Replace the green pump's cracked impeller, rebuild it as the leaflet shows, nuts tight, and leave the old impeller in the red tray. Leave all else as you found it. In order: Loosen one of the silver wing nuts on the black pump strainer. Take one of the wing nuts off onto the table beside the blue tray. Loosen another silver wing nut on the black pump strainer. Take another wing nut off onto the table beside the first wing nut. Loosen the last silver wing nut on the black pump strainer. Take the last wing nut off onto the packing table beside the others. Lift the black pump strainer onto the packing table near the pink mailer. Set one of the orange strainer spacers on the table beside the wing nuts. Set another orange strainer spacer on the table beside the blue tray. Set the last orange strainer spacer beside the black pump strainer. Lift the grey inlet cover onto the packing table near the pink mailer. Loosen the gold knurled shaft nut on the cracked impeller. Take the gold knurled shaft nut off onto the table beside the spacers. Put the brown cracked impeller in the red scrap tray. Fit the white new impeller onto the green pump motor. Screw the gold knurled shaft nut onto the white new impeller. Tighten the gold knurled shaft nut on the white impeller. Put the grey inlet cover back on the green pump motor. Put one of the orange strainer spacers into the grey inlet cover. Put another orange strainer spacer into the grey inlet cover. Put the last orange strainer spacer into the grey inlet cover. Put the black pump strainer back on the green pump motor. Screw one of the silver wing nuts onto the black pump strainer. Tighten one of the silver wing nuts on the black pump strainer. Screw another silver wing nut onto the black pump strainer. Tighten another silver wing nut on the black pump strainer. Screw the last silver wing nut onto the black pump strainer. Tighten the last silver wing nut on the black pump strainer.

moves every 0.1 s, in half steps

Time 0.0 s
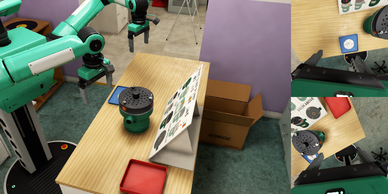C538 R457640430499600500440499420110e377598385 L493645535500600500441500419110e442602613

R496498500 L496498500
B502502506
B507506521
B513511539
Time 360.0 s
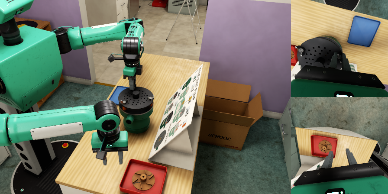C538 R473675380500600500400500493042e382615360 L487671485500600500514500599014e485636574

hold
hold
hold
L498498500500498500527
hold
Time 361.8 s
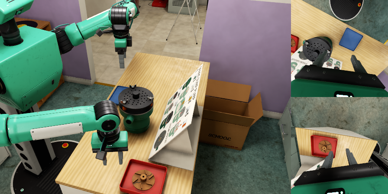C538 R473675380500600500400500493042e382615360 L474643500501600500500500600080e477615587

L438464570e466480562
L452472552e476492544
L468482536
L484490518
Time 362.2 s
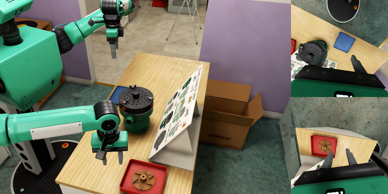C538 R473675380500600500400500493042e382616360 L465639510501600500500500600080e471612597

hold
hold
hold
hold
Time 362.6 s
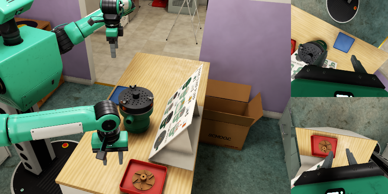C538 R473675380500600500400500493042e382616360 L465638510500600500500500600080e471612598

hold
hold
hold
hold
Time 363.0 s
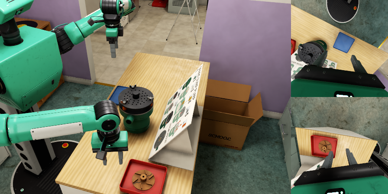C538 R473675380500600500400500493042e382616360 L465638510500600500500500600080e471612598

hold
hold
hold
hold
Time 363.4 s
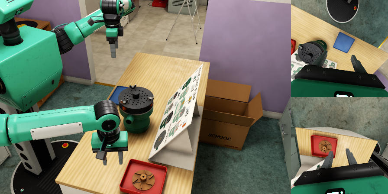C538 R473675380500600500400500493042e382616360 L465638510500600500500500600080e471612598

done
